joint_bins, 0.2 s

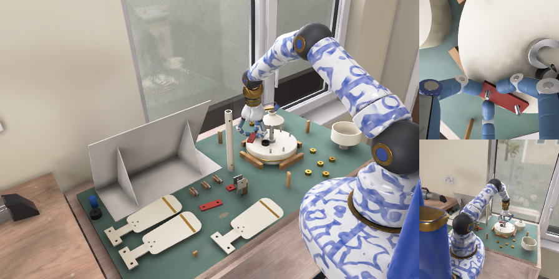R joints 13 56 5 73 -10 47 -123, 638 -117 75, 5 -7 -100, -50 86 -9, 24, tips 0 -19 131, 19 9 131, -19 9 132. Torso joints 566. Base. Camera -172 625 733, 72 -47 -52, -58 -81 -8

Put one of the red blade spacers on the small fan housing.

128 128 128 128 128 128 128 47 128 126 128 131 129 129 125 128 129 128 128 128 128
